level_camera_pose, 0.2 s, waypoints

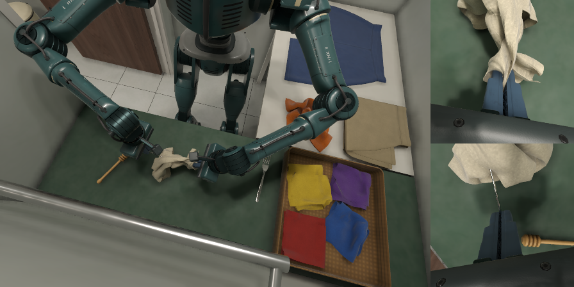R -211 661 223, -1 100 0, -32 -1 -95, 1. L -36 662 176, -54 82 17, 29 -1 96, 2. Base. Camera 1530, 4 93 36, 100 -5 0
R447665306499600500468499405001 L491665294446582517529499596002 B500500500

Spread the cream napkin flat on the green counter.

R447665306499600500467499405000 L492665294446582517529499596000
